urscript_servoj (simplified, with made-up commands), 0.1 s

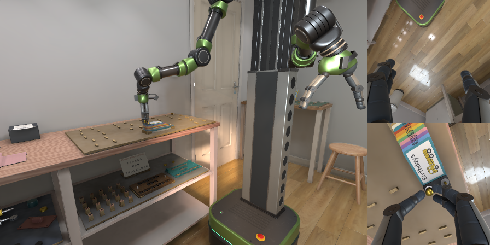R joints 13 18 61 -39 -87 -77, 526 -395 91, 0 1 -100, 36 93 1, 14, tips 0 -16 146, 12 15 147, -12 15 147. L joints 22 -12 116 -42 -110 -89, 321 392 213, 0 0 -100, -58 82 0, 126, tips 0 75 145, 12 -74 147, -12 -74 147. Torso joints 839. Base. Camera 1018 530 295, -63 -75 -22, -76 65 -3
right: servoj([0.2318, 0.3178, 1.0658, -0.6805, -1.5153, -1.3444])
right: rq_move(227)
right: set_thumb([0.000, -0.016, 0.146])
right: set_index([0.012, 0.015, 0.147])
right: set_middle([-0.012, 0.015, 0.147])
left: servoj([0.3830, -0.2049, 2.0333, -0.7282, -1.9154, -1.5607])
left: rq_move(0)
left: set_thumb([0.000, 0.075, 0.145])
left: set_index([0.012, -0.074, 0.147])
left: set_middle([-0.012, -0.074, 0.147])
set_torso([0.839])
set_base([0.000, 0.000, 0.0000])

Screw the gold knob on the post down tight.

right: servoj([0.2417, 0.1856, 1.2480, -0.6726, -1.1628, -1.8510])
right: rq_move(228)
right: set_index([0.012, 0.014, 0.146])
set_base([0.000, 0.000, -0.0001])
